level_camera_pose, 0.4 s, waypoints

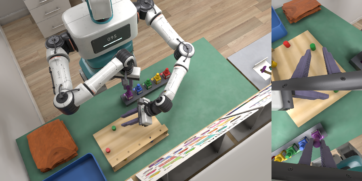R -71 1031 573, -1 100 0, -99 -1 15, 21. L -93 1095 411, -75 66 -5, -7 -1 100, 36. Base. Camera 1178, -3 88 47, 100 3 0
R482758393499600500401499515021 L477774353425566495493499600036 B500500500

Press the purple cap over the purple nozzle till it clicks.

R482758393499600500401499515000 L471780348426567494493500600036
